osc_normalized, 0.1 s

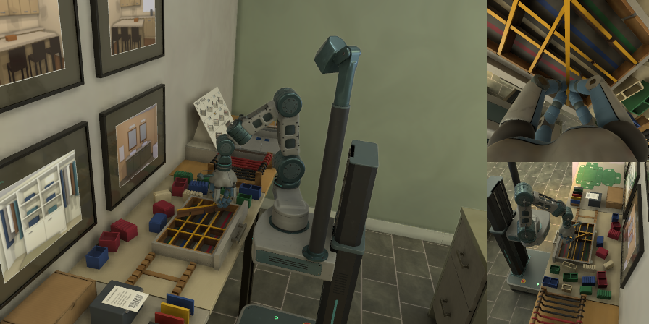R 351 -58 894, 0 0 -100, -14 -99 0, 7, tips 0 -13 156, 13 0 157, 0 13 156, -13 0 156. Base. Camera -83 1344 1749, 22 -88 -41, -96 -28 7

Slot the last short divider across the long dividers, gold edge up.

[-0.015, -0.029, 0.000, 0.001, 0.000, -0.119, 1.00, 0.000, 0.000, 0.000, 0.000, 0.000, 0.000, 0.000, 0.000, 0.000, 0.000, 0.000, 0.000, 0.000, 0.000, 0.000]
